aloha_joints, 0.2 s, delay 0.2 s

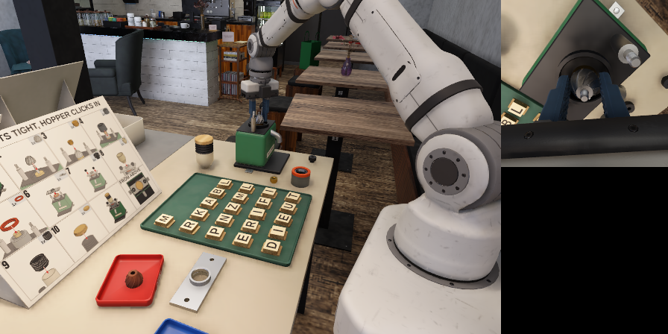R joints 32 48 73 0 59 0, 624 -347 154, 1 0 -100, -53 -85 0, 32. Torso joints 506. Base. Camera 107 525 500, 47 -75 -46, -84 -54 2
[0.553, 0.842, 1.266, 0.003, 1.027, -0.002, 0.29, 0.506, 0.000, 0.000, 0.000]

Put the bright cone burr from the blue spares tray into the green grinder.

[0.554, 0.842, 1.266, 0.003, 1.027, -0.003, 0.46, 0.506, 0.000, 0.000, 0.000]
